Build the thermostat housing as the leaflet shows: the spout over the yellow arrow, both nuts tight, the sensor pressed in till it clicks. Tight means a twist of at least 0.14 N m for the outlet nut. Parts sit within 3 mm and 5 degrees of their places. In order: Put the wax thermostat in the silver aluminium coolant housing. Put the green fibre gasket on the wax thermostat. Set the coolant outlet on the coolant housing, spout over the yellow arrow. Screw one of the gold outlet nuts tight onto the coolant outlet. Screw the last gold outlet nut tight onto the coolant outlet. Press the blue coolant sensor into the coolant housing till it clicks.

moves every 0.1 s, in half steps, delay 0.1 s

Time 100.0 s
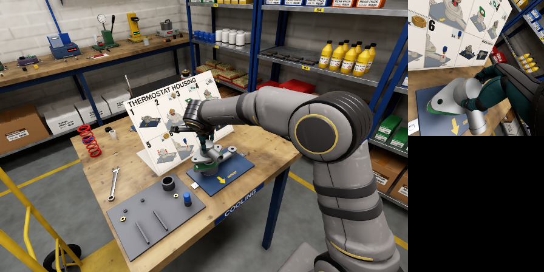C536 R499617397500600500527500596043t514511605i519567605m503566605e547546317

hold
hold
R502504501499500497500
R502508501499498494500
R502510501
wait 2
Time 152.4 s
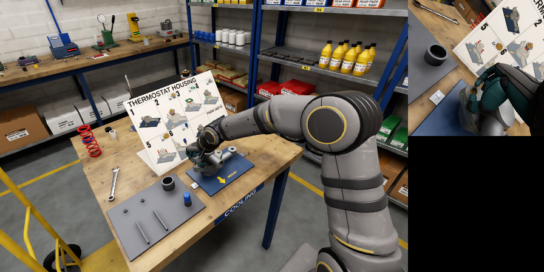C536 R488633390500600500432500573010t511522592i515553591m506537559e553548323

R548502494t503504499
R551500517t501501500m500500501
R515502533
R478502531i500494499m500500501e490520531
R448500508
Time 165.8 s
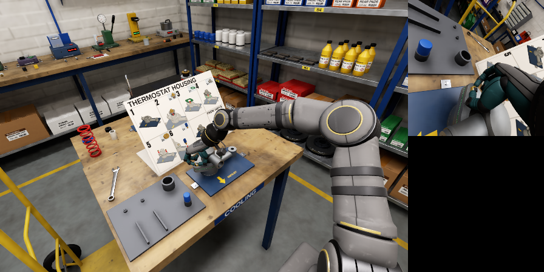C536 R489633390500600500401500516004t515527591i515550592m506537562e570561338

R500500500500504500500t501509495i502490494m500500498
R500500500500508500500t502517491i503485489m500500497
R502498501500522500500t502518490i503483488
R502498501500538500500t502519489i503482487m500500497
R502498501500550500500
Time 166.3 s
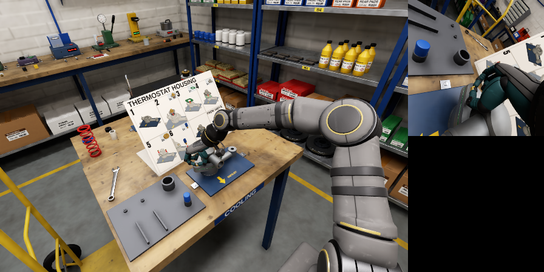C536 R489633390500600500402500522002t515527590i516549592m506537560e570560337

R502500501500554500500m500500497
R502500501500556500500
R502500501500556500500
R502500501500556500500m500500498
R503500502500556500500
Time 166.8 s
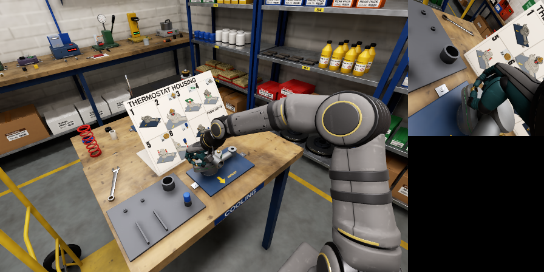C536 R489633389500600500418500557002t513528590i516549592m506537556e561550327

R504500500500554500500
R504500500500552500500t505519488m500501498
R504500500500550500500
R504500500500546500500
R504500500500544500500
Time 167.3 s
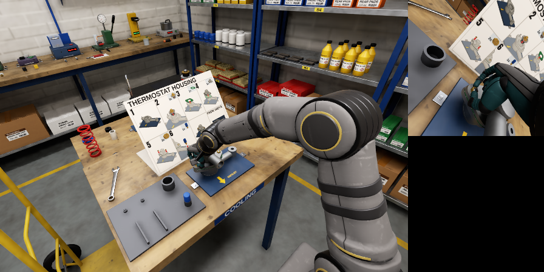C536 R489633389500600500445500583003t512528590i516549592m506538553e549545317

R504500500501540498500
R504500500501538498500
R504500500501534498500
R506500501500530500500t509519488
R506500501498526499500
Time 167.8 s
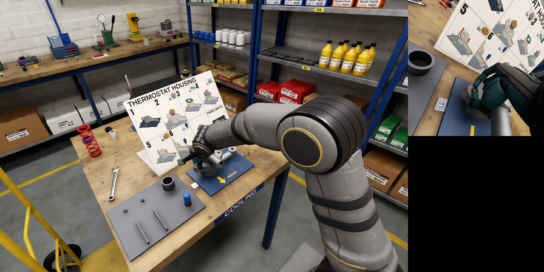C536 R489633389499600500471499596003t510528590i516549592m506538553e540545311

R506500501498518499500
hold
hold
hold
hold
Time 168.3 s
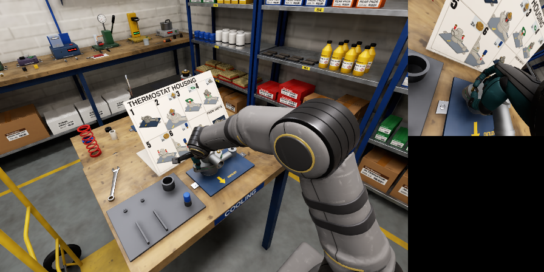C536 R489632389499600500482500598003t511528591i516549593m506538553e538545310

hold
hold
hold
Rt509520487
R502498501500500500500
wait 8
Rt504511495i501489494
R506500501t499500500i500499500
Rt500499500i500501500
R509502501t498497500i500503500
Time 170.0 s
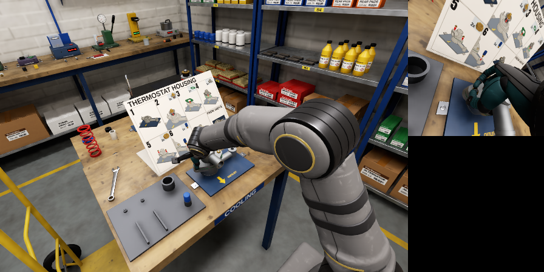C536 R489632389499600500482500598002t515528591i515549593m506538553e538545310

Rt499497500i500503500
Rt499496500i500503500
Rt500495500i500506499m500499503
Rt500498500i499505499m500499506
Ri499502499m500499506
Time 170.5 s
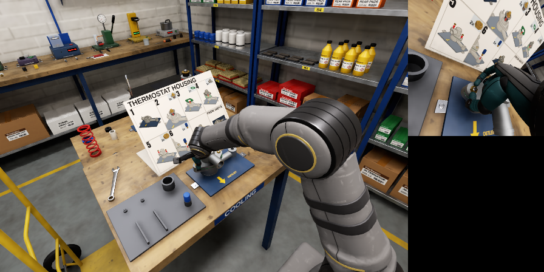C536 R490633389499600500482500598010t513523591i516554593m506537554e538545310

Rt501501500m500500505
Rm500500504
hold
hold
R502498501
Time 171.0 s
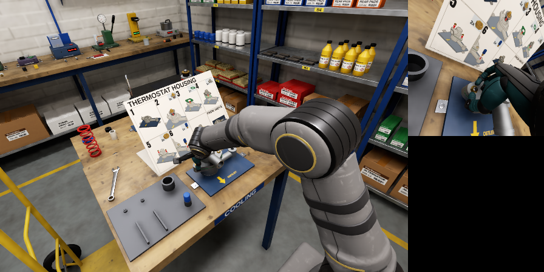C536 R490633389499600500482500598010t514523591i515556592m506536562e538545310

R502492501t499494500i499506500
R502480501
R498470492500494500500
R492466474500484500500
R488472448500466500500
R482480423498446499500
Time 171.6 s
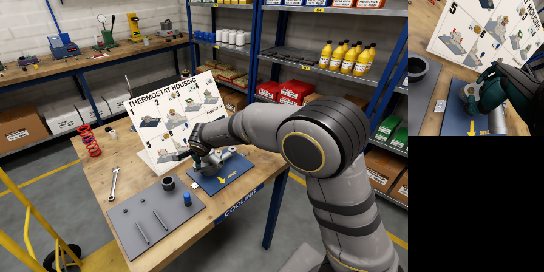C536 R489629388499600500479500598019t514518591i514562592m506536562e541544309

R476488405498432499500
R476494398500424500500
R475502403500428500500
R478510414500438500500
R481516432500454500500
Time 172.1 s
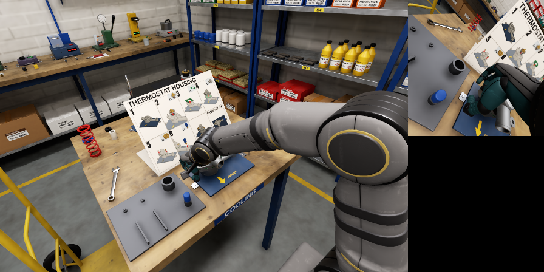C536 R485626369500600500438500578019t513517591i514562592m506536562e550539302

R487520452499472502500
R492518474497486501500
R497512489
hold
hold
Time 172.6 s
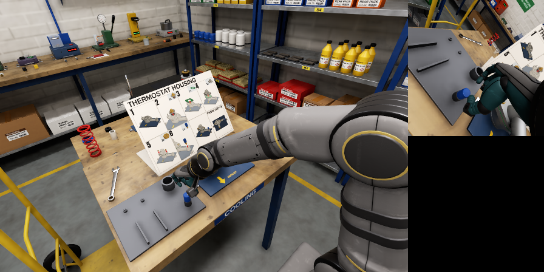C536 R482630359500600500422500563019t513517591i514562592m506536562e552539301

hold
R501508503
R501520503
R501536503
R501544503
R501542503
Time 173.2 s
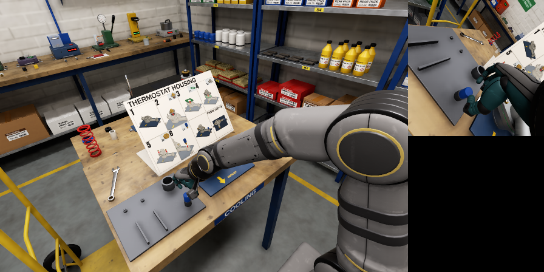C536 R482632359500600499422500563019t513517591i514562592m506536562e551539303

R501532503
hold
R500508500
hold
hold
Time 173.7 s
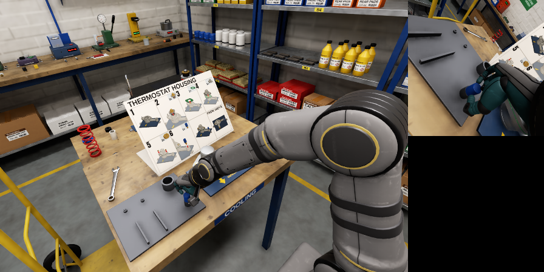C536 R482639359500600499422500563019t513517591i514562592m506536562e549541306

hold
Rt500503500i500497500
Rt501505500i501495500
Ri501495500
Ri501495500
Ri500495500
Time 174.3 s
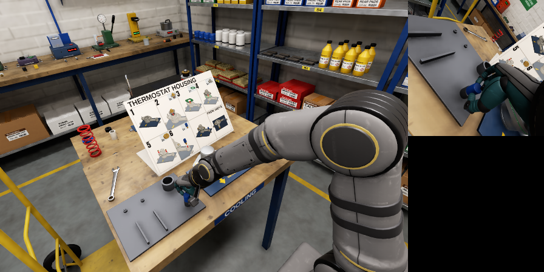C536 R482639359500600499422500563012t514522591i515557592m506536562e549541306

Rt500501500i500495500
Rt500502500i500495500
Rt500500499i501498499
Rt500505497i501494496m500500498
Rt501510495i502490494m500500497
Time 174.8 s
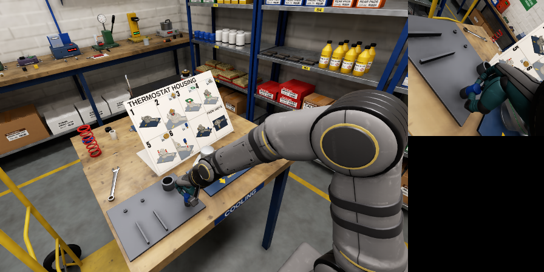C536 R482639359500600499422500563010t514522591i515553592m506536562e549541306

Rt501512495i502490494
Rt501512495i502488494m500500497
hold
Rm500500497
hold
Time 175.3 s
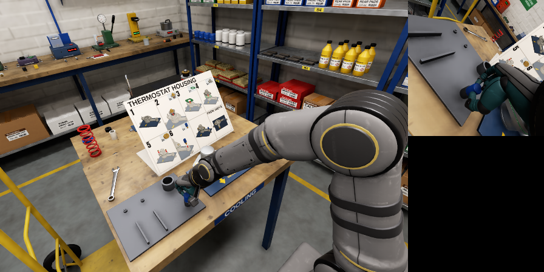C536 R482639359500600499422500563008t515524590i515553592m506537557e549541306

hold
Rm500500498
hold
R501500503
Rm500501498
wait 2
R502484501
R502468501
R504440505
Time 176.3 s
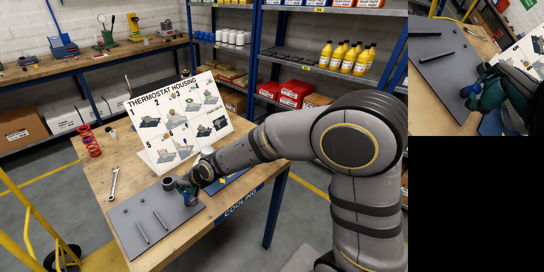C536 R482638360500600499422500563008t515524590i515553592m506538553e549541306

R507418511
R524398534
R541392556
R560404582
R570422600
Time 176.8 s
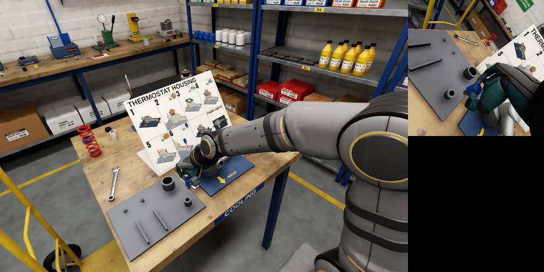C536 R486622364500600500423500563008t515524590i515553592m506538553e554538299

R581446613
R586464619
R590482621
R589496623501502498500
R589514623
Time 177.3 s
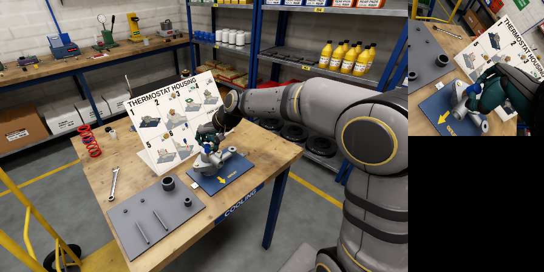C536 R502610387500600499422500563008t515524590i515553592m506538553e556540305

R586530619
R582552611
R571568598500500500500
R554580573
R535580550
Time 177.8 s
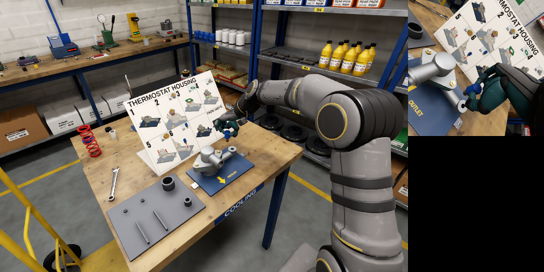C536 R520617411501600499423501563008t515524590i515553592m506538553e560548324

R519566526
R508546510
R502524504
R500510500
hold
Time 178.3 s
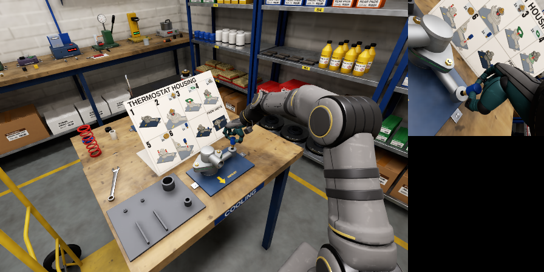C536 R524630417501600499423501563008t515524590i515553592m506538553e562554332

R498500499
hold
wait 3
R498500499503500499500
R497502501506500499500
R497506501
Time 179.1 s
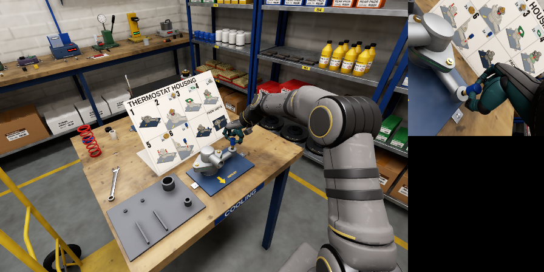C536 R524630417501600499423501564008t515524590i515553592m506538553e562554332

R497510501
R498512499
R500512500
R500512500
R500512500502500501500
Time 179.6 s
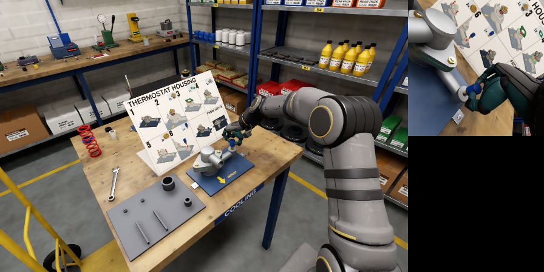C536 R524632417501600501423500563008t515524590i515553592m506538553e562554332

R500512500
R500512500
R500512500
R499512502
hold
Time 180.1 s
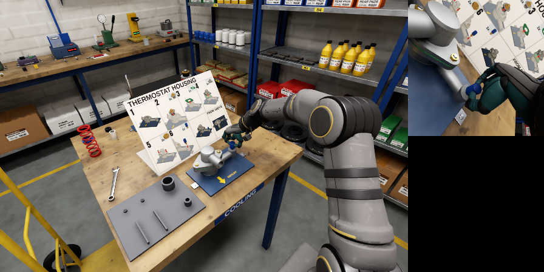C536 R524634417501600502423499564008t515524590i515553592m506538553e562555333

hold
R500500500
hold
hold
R500504500t502516492i504482489
R500510500t502518491i504481487
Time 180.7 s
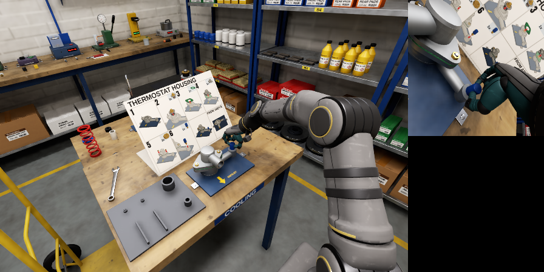C536 R524636417501600502423499563008t515524590i515553592m506538553e562555333

R500514500t502519491i504480487
R500516500
R498520499i504480487
R498522499
R498524499
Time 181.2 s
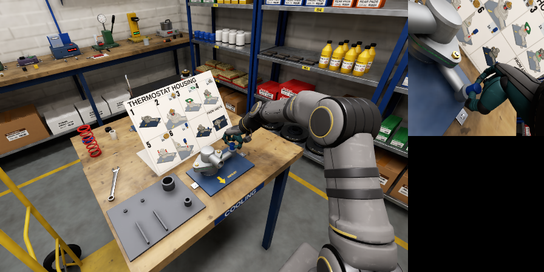C536 R524636417501600503423499564008t515524590i515553592m506538553e562556334

R500524500
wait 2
R500518500t502519491i504480489
R500510500
R500502500
R500496500
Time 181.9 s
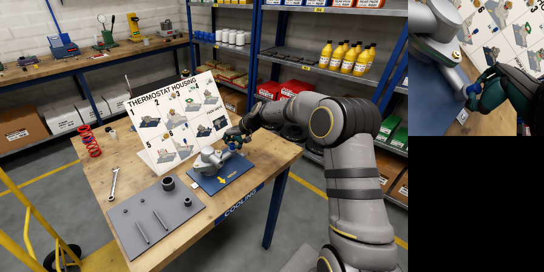C536 R524636417501600503423499564008t514524590i515553591m506538553e563556334

hold
hold
Rt502520489i504481487
R500498500
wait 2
Rt501511495i502489494
Rt500500499i500499500
Rt500499500i500501500
R500498500t500498500i500502500
Rt500497500i500502499
Rt500497500i500502499
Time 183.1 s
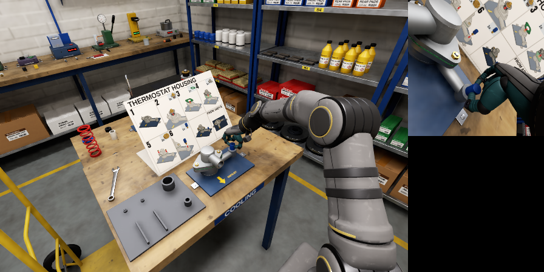C536 R524636417501600502423499563011t515522591i515554593m506538553e562555333

Rt499493501i499508499m500499503
Rt499496500i499507500m500499506
Rt499499499m500499506
Rt500501499i500501500m499500505
Rm499500504
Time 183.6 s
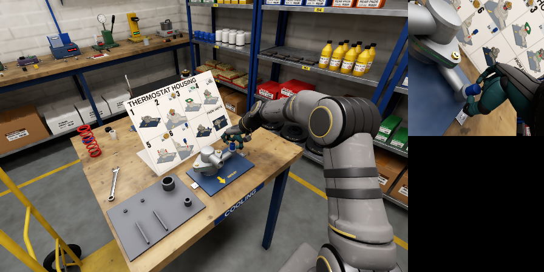C536 R524636417501600502423499563019t514517591i514561592m506536559e562555333

hold
Rm500500502
R500498500
R500490500
R500476500
R505454496
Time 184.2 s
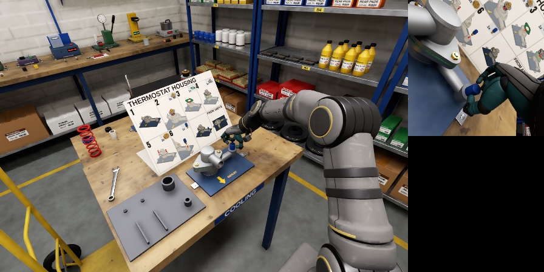C536 R524635417501600502423499563019t514517591i514561592m505536562e562555333

R514430490
R526416481
R536416473
R536428473
R525446478
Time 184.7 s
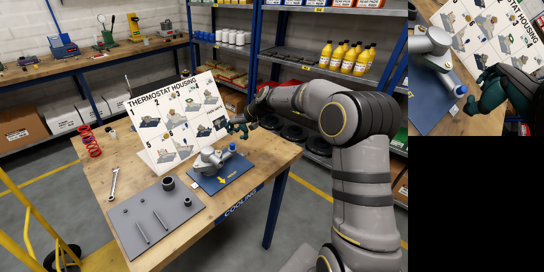C536 R528620414501600503423499564019t514517591i514561592m505536562e563550327

R514466490
R505484496
hold
hold
hold
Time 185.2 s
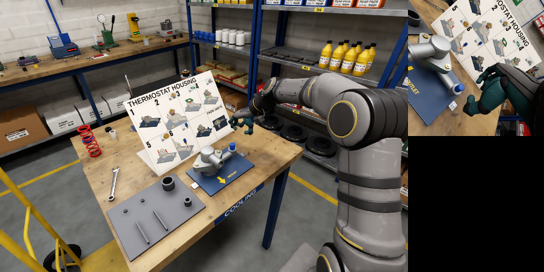C536 R531615412501600502423499564019t514517591i514561592m505536562e564547322

hold
hold
hold
hold
hold
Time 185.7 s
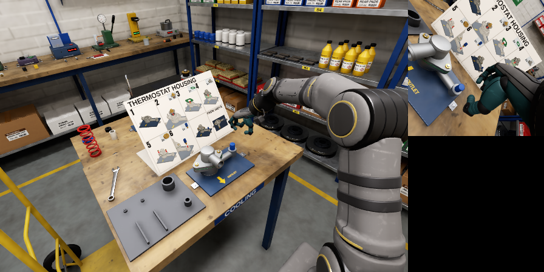C536 R531615412501600502423499564019t514517591i514561592m505536562e564547322

hold
hold
hold
hold
hold
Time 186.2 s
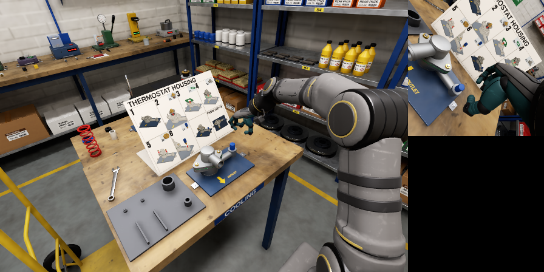C536 R531615412501600502423499563019t514517591i514561592m505536562e564547322

done
